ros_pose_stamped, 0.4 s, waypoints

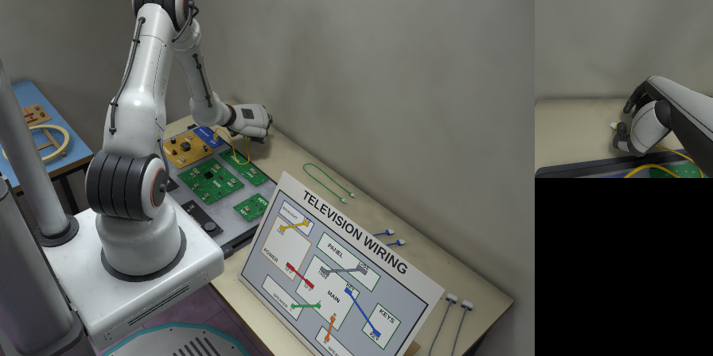R 615 374 33, 25 40 -88, 91 -41 7, 13, tips 25 42 155, 25 91 157, 9 61 105, -14 57 94, -30 55 85. Base. Camera -142 -636 967, 47 57 -67, 77 -64 0
pose: {position: {x: 0.6152, y: 0.3735, z: 0.0329}, orientation: {x: -0.809, y: -0.535, z: -0.221, w: 0.101}}
gripper: {position: 0.0125}
thumb: {thumb_x: 0.0247, thumb_y: 0.0424, thumb_z: 0.1548}
index: {index_x: 0.0247, index_y: 0.0911, index_z: 0.1567}
middle: {middle_x: 0.0088, middle_y: 0.0614, middle_z: 0.1052}
ring: {ring_x: -0.0139, ring_y: 0.0573, ring_z: 0.0937}
little: {little_x: -0.0301, little_y: 0.0554, little_z: 0.0847}
base: {forward: 0.0000, left: 0.0000, turn_left: 0.000}

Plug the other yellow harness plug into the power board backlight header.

pose: {position: {x: 0.6097, y: 0.3832, z: 0.0099}, orientation: {x: -0.833, y: -0.483, z: -0.236, w: 0.132}}
gripper: {position: 0.0126}
thumb: {thumb_x: 0.0246, thumb_y: 0.0423, thumb_z: 0.1549}
index: {index_x: 0.0249, index_y: 0.0914, index_z: 0.1561}
middle: {middle_x: 0.0087, middle_y: 0.0617, middle_z: 0.1051}
ring: {ring_x: -0.0140, ring_y: 0.0576, ring_z: 0.0935}
little: {little_x: -0.0297, little_y: 0.0554, little_z: 0.0847}
